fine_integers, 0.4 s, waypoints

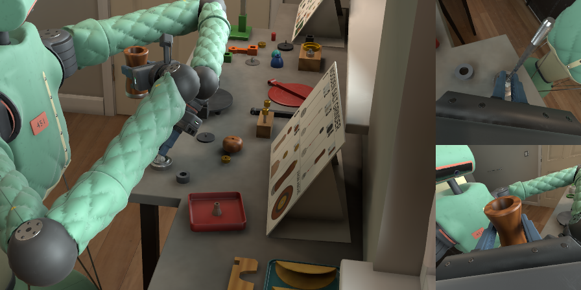R 418 -34 300, -68 70 -19, 72 70 0, 48. L 459 16 48, -40 -59 -70, -83 56 0, 12. Camera 902 -1561 1020, -16 85 -50, 98 19 2
41817,-3433,30042,-7022,-16607,-5789,4837,45868,1552,4817,11280,-21178,4697,1174

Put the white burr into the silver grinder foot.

41849,-3415,30041,-7006,-16599,-5794,3761,45862,1517,4661,11300,-21260,4718,3374
